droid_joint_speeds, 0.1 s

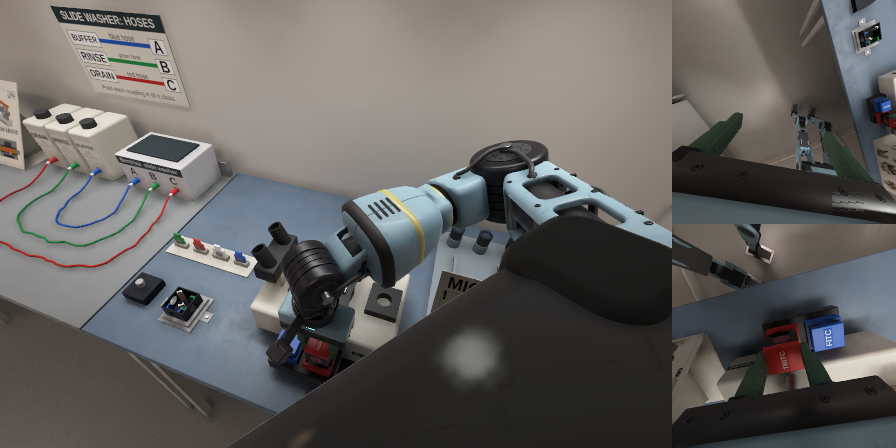R joints 85 41 -101 123 -111 79 -43, 326 -149 110, -1 0 -100, 79 61 -1, 43. L joints 113 68 -76 120 108 -109 56, 348 326 406, 0 -1 -100, 0 -100 1, 110. Torso joints 504. Base. Head -32 44. Camera 102 -44 653, 61 -38 -69, -53 -85 0

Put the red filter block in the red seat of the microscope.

[-0.02, -0.01, -0.02, -0.03, -0.03, -0.03, -0.10, 0.69, 0.00, 0.00, 0.00, 0.00, 0.00, 0.00, 0.01, 0.00, 0.000, 0.000, 0.000, 0.00, 0.00, 0.00]
